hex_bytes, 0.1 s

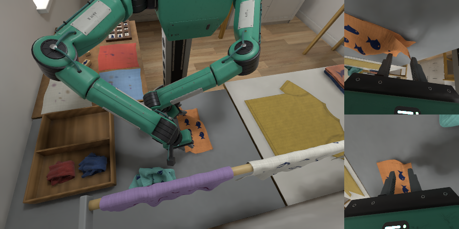R 84 668 248, 48 88 5, -87 48 -10, 29. L 68 672 448, 62 71 34, -48 0 88, 42. Base. Camera 719, 2 85 52, 100 -3 0

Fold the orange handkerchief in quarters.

8007F175F79B7FE803B6F7CD8197727DB8827DC9E4800800800
